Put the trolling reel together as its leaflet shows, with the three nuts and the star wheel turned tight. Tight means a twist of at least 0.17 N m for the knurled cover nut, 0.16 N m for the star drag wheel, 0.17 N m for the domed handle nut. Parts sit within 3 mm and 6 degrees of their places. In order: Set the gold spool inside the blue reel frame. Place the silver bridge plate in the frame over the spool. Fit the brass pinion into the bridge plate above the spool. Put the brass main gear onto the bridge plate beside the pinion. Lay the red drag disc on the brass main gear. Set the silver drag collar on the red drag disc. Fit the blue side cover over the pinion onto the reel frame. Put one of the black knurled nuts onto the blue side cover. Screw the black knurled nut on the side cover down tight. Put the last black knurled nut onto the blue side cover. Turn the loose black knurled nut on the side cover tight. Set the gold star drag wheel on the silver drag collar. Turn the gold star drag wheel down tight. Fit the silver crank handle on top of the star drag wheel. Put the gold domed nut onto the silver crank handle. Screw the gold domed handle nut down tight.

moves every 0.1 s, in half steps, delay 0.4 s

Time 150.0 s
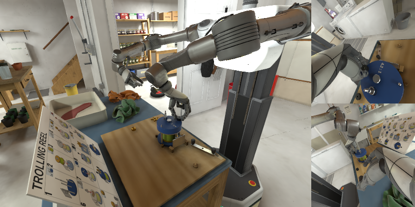C525 R479570475582557495494500400021t515524622i517577624m507547580r489543571e500513554 L527590404500600500402500519016t516465634i526433635m506433635r489456562e557503356

L503498499499542502500t502472489
L501498498500518500500t502473489i497516494m500511495
Lt502473489
Lt502473489
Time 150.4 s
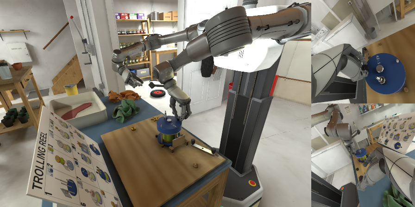C525 R479570475582557495494500400021t515524622i517577624m507547580r489543571e500513555 L528590404501600500428500570015t516465634i526433635m506434634r489454560e554500361

Lt502473489
L501498498499498502500t501486496i498508498m500506498
L501498498499492502500t500501500i500501500m500501500
L501498498502472501500i500499500m500499500
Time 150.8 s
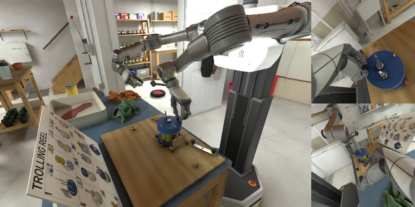C525 R479570475582557495494500400021t515524622i517577624m507547580r489543571e500513554 L528590404501600500438500579015t516465633i526432635m506435634r488453560e553499362

L502498496502446501500
L502498496500432500500t500500499i500499500m500499500e508512488
L501498498500426500500i500499500
L504498497500430500500t501490498i499506499m501504499r501503510e511508483
L504498497500444500500t502479494i498512496m501510496r501503507
